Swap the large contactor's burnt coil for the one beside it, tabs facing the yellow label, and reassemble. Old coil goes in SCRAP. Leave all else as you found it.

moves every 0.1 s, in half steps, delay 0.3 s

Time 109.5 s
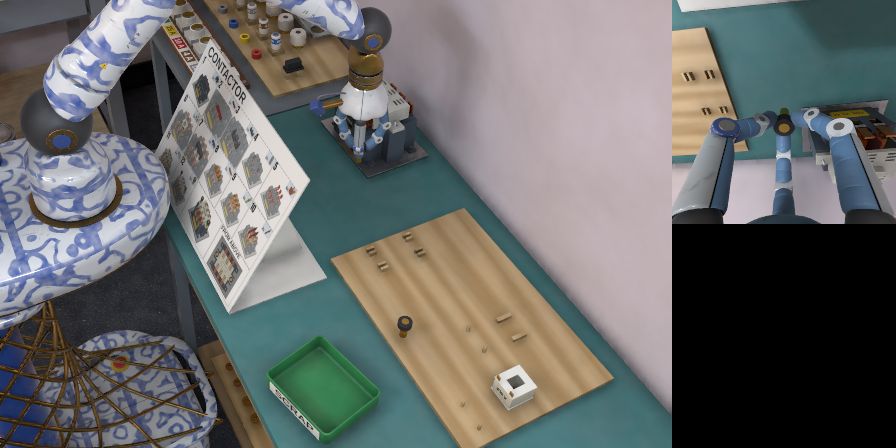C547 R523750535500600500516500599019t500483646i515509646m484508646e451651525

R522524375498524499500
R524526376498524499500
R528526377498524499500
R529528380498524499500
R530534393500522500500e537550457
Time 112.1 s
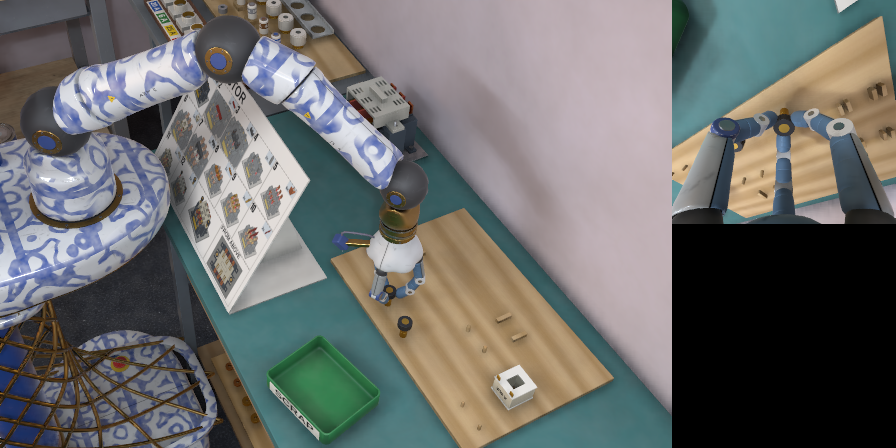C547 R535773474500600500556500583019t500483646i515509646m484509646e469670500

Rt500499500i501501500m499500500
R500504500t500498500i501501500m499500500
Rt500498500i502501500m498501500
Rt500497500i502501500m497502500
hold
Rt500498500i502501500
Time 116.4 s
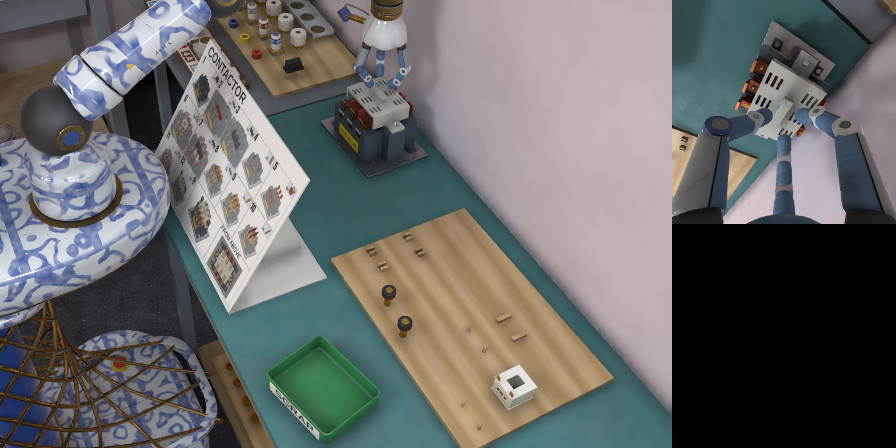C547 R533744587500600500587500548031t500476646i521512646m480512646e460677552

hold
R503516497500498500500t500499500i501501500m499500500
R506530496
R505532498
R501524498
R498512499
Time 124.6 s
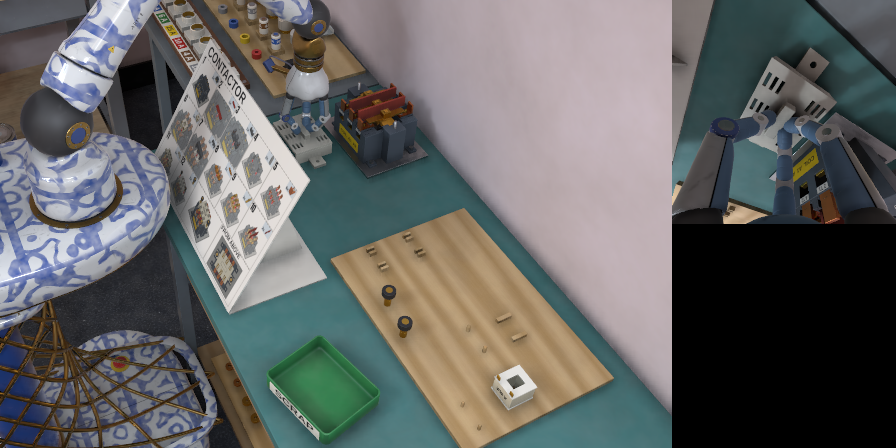C547 R495773583497600496585505552008t500481647i504506645m492506643e441660557

Rt500498500m498501500
Rt500492499i513505500m491505501
Rt500492500i516506501m489505502
Rt500496500m490504502
Rt500501500i508503501m494503502
Rt500503500
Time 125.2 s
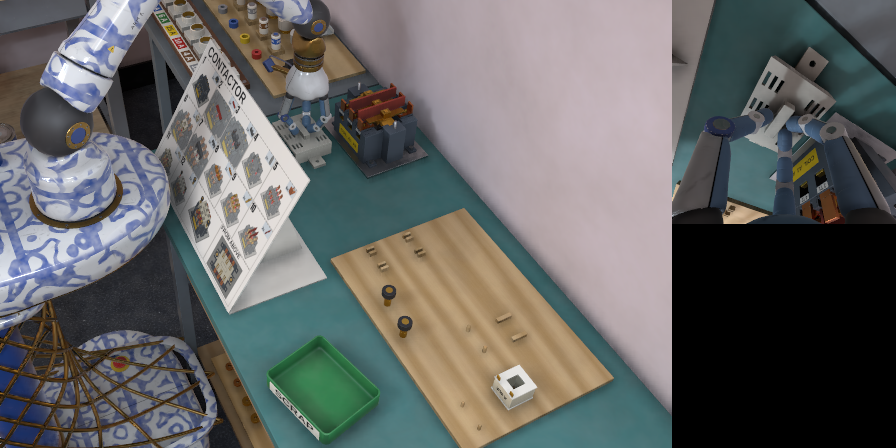C547 R495773583497600496585505552023t500473646i512510645m486510644e441660557

Rm498501501
R500498500
hold
R500494500
R498486499
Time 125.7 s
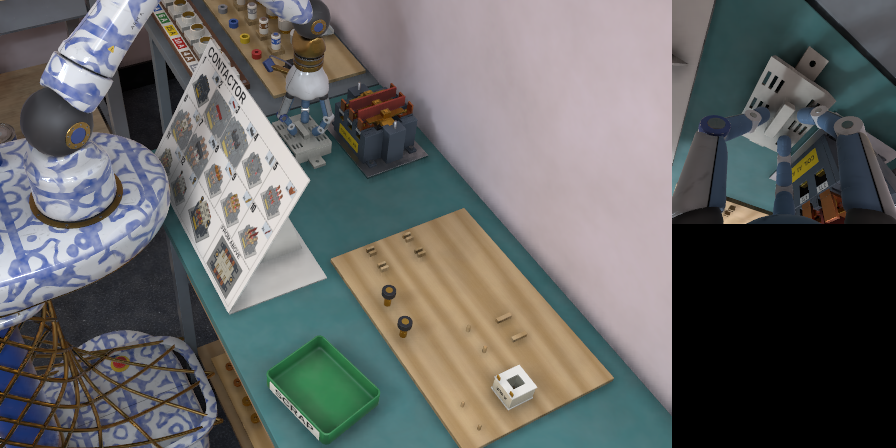C547 R495773583497600496585505552036t500474646i522513646m478513647e441660557

R498470499
R500450500
R502434501
R500428500
R507432499500510500500
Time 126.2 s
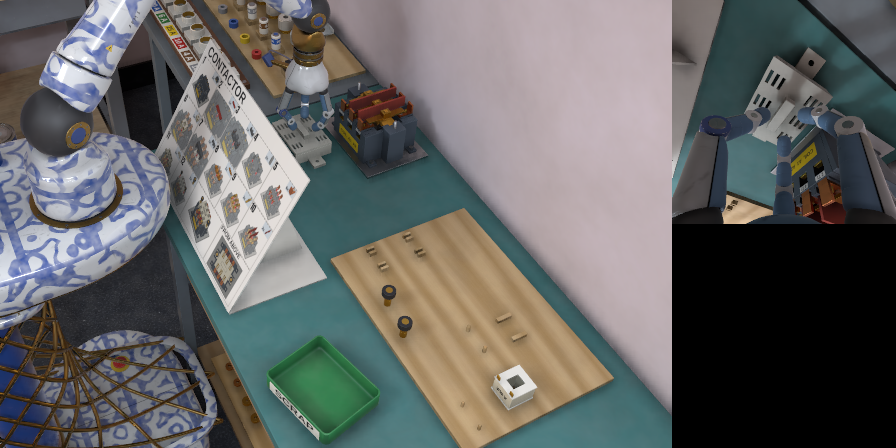C547 R495767583497600496585505552036t500474646i523514646m477513647e438657555

R518440499498530499500
R532456502499552497500
R542474503500570496500
R549488503500580496500
R550496504500582494500
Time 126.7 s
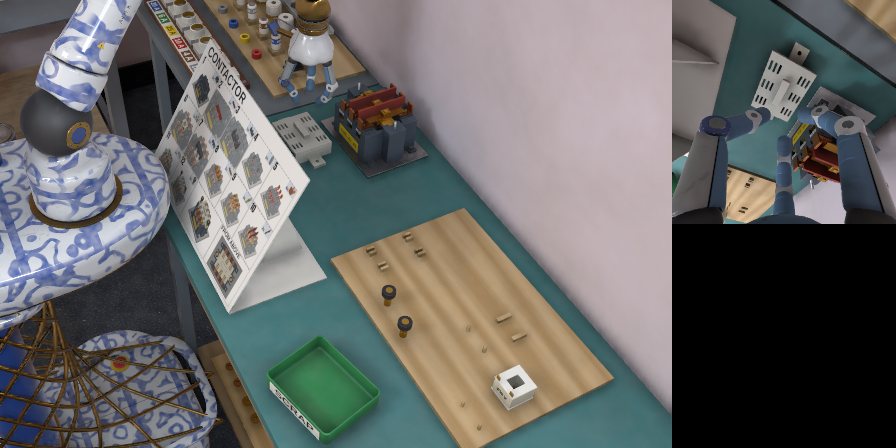C547 R499750583497600496594504533036t500474646i523514646m477513647e435653552

R550498504502584494500
R551500502502584494500
R551500502502584494500
R551500502502584496500
R545500501502576496500
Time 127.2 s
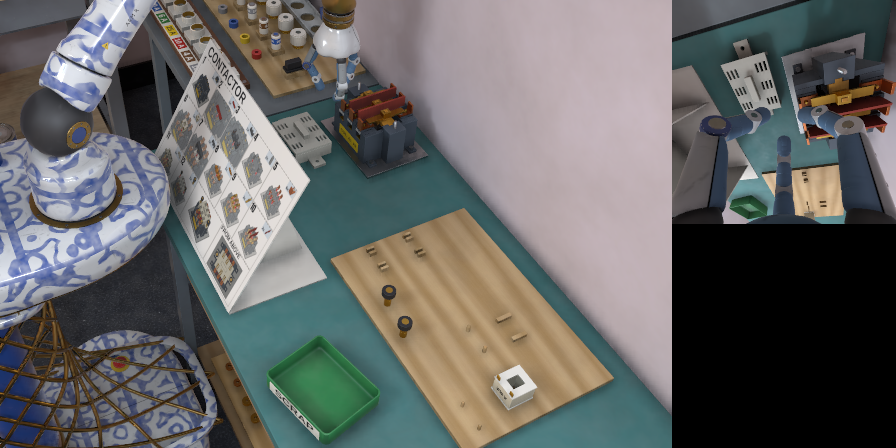C547 R512749584498600498591501459036t500474646i523514646m477513647e441661557

R537502500502562496500
R523500501502540496500
R511500500501518498500
R503500499
hold
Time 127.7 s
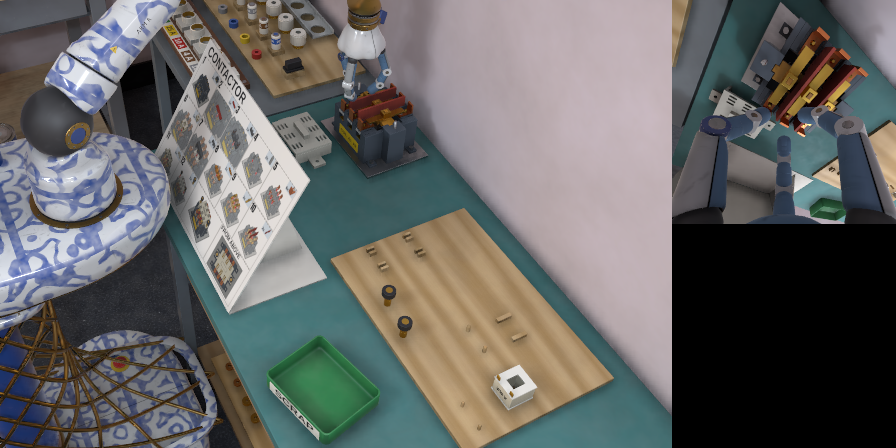C547 R523749585500600499551500414036t500474646i523514646m477513647e448669559

hold
R500502500t500505500i496497500m504497500
R500506500i492495500
R500508500t500505500i496497500m505497500
R500508500502500501500t500505500i496497500m505498500
R500508500t500503500i499499500m502499500
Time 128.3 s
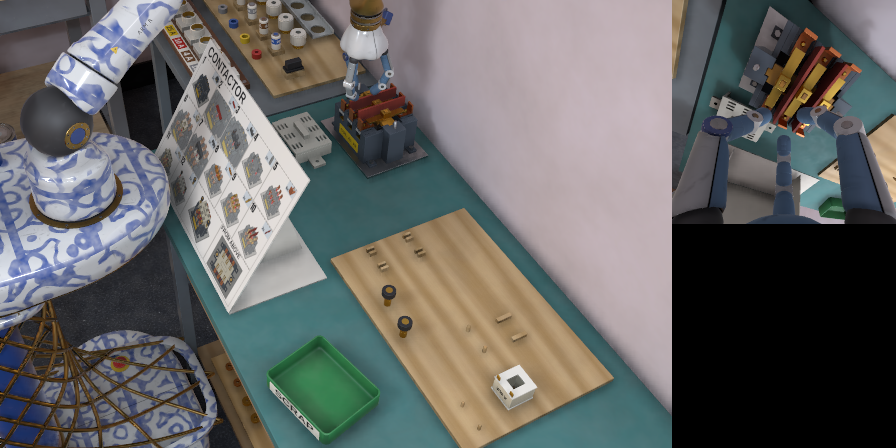C547 R523749585500600499549499413029t500477647i519511647m480511647e448670560

R500508500t500503499i494497498m505497498
R500508500t500502500i498499500m502499500
R500508500t500504499i495498498m505497498e497506507
R500510500501500498500t500508497i491495495m510494495
R500516500t500499501i501501501m499500501
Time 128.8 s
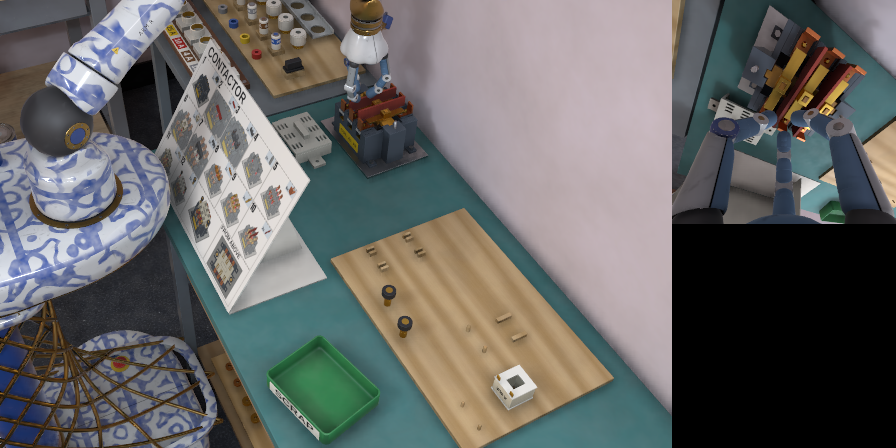C547 R523752585500600500549500413017t500483646i514508646m485508646e448670560

R502518501
R500520500t500496502
R500512500
hold
hold
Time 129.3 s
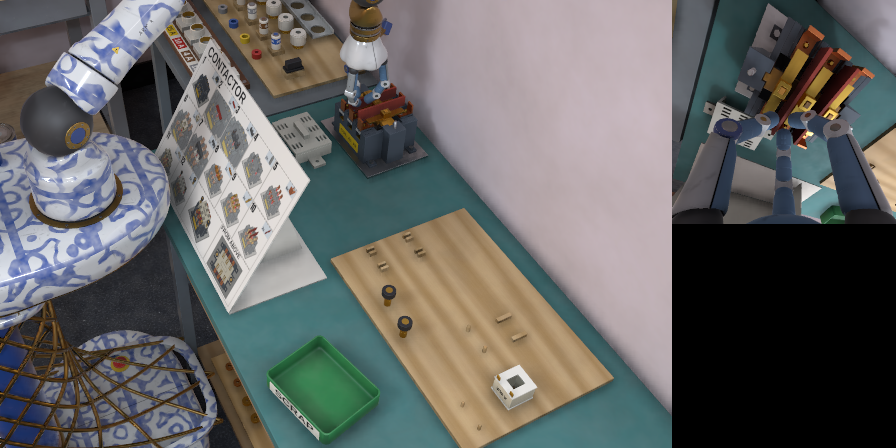C547 R523756585500600500549500413016t500484647i513508646m486508647e448672561

Rt500503500i498498500m503499500
Rt500505500i496497500m505498500
Rt500505500i496497500m505497500
Rt500505500i495497500m505497500
Rt500501500i495497500m505497500
Ri495497499m501499499
